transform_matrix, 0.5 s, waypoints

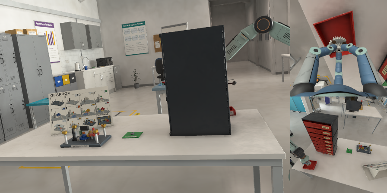R 542 76 94, 0 0 -100, 31 95 0, 13, tips 0 -14 146, 13 8 146, -13 8 147. Base. Camera -105 1802 472, 59 -79 -16, -81 -58 -12
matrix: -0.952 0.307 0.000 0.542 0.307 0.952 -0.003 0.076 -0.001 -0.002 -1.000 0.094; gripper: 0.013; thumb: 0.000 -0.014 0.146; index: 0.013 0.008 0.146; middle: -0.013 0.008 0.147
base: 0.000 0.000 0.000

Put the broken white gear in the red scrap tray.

matrix: -0.952 0.307 0.000 0.540 0.307 0.952 -0.003 0.076 -0.001 -0.002 -1.000 0.065; gripper: 0.000; thumb: 0.000 -0.006 0.143; index: -0.002 0.002 0.138; middle: 0.001 -0.001 0.138
